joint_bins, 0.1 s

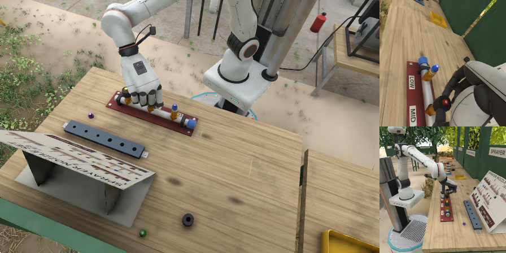R joints 24 19 92 9 94 -138, 579 -86 89, 0 0 -100, 26 97 0, 14, tips 24 40 154, 25 90 156, 9 61 100, -14 57 90, -30 56 81. Torso joints 399. Camera 946 340 767, -47 -29 -83, -64 76 9

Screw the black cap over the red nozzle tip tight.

129 118 141 141 104 157 0 128 129 128 128 127 128 128 128 127 128 128 127 128 128 128 128
